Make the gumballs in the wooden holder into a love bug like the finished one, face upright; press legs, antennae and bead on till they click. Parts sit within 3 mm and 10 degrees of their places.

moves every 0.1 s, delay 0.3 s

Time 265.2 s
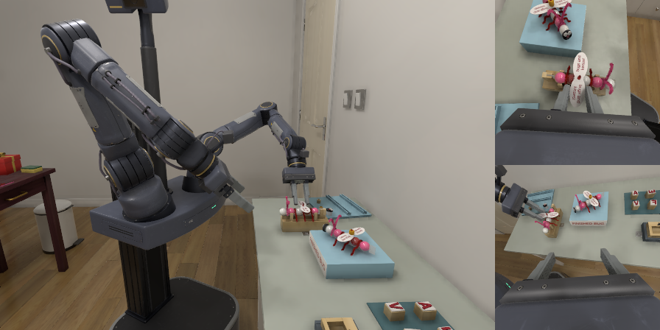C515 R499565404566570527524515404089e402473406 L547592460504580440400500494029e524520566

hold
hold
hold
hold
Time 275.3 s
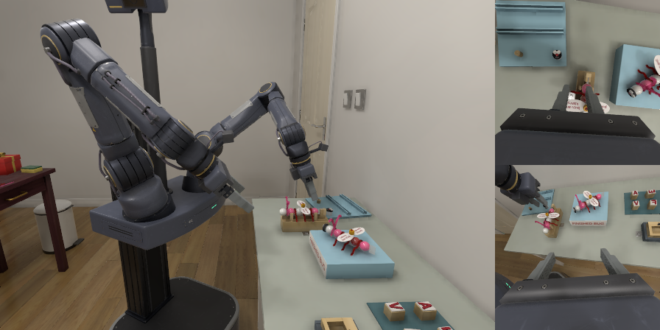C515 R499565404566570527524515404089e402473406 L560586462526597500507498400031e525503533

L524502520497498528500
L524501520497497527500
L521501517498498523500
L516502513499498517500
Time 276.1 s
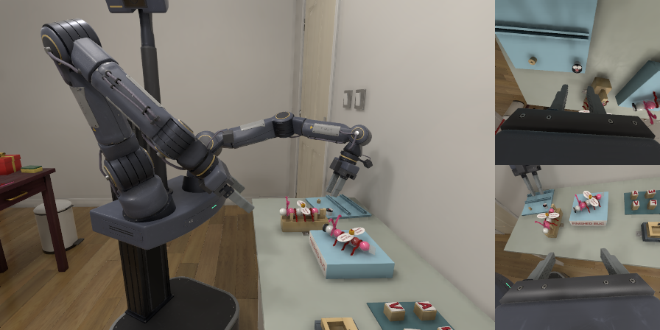C515 R499565404566570527524515404089e402473406 L578590477459591494514500401036e538532526

hold
hold
hold
L497509500
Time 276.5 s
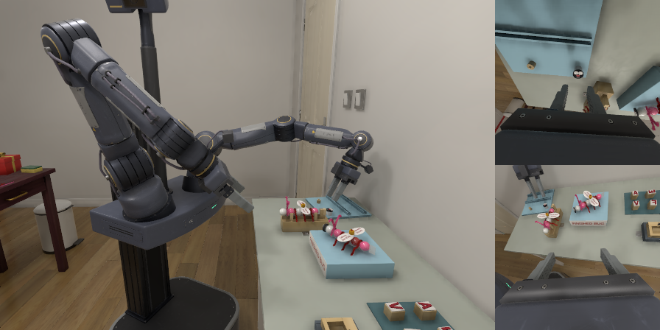C515 R499565404566570527524515404089e402473406 L578593477458591494515500401036e539534526

L494519500
L493525500
L494521499
L496514499
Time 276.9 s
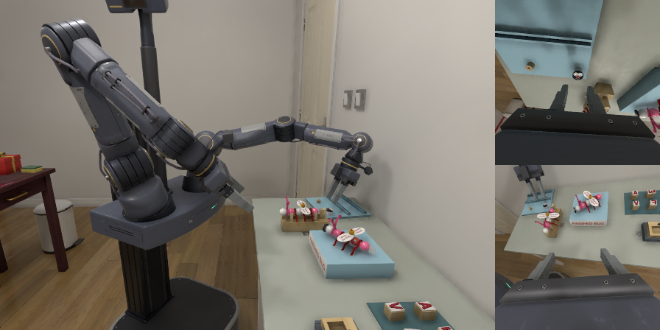C515 R499565404566570527524515404089e402473406 L577598477458591494515500401036e539535527

L498507500
hold
hold
L499499500499500500497
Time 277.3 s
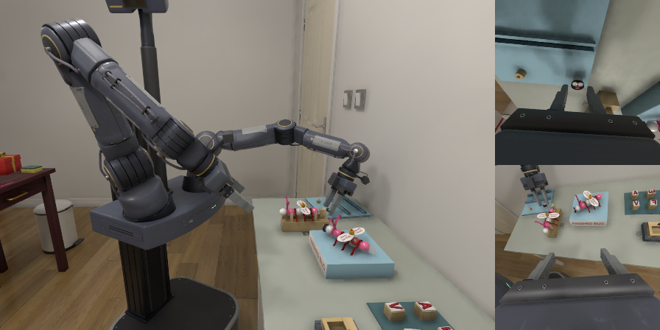C515 R499565404566570527524515404089e402473406 L575604477458591494515500401036e540538528

hold
hold
hold
L499499500500500499497
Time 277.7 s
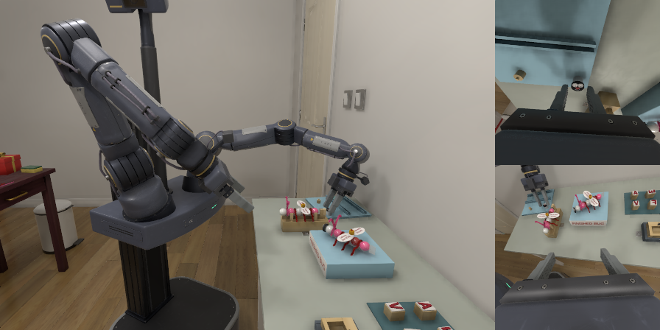C515 R499565404566570527524515404089e402473406 L575604477458590493515500401036e540538529

hold
L499499501500500500497
hold
L499500500500500500497
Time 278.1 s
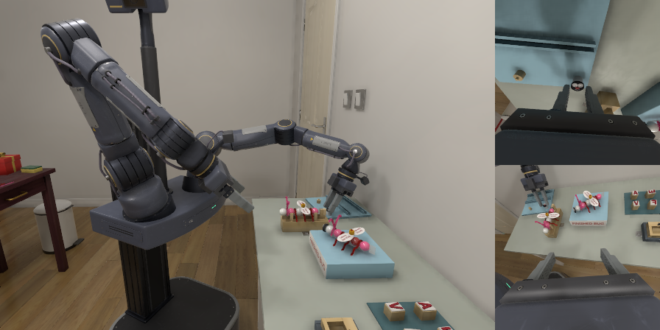C515 R499565404566570527524515404089e402473406 L575604477459591493515500401030e540537529

hold
L499499500500500500497
hold
hold
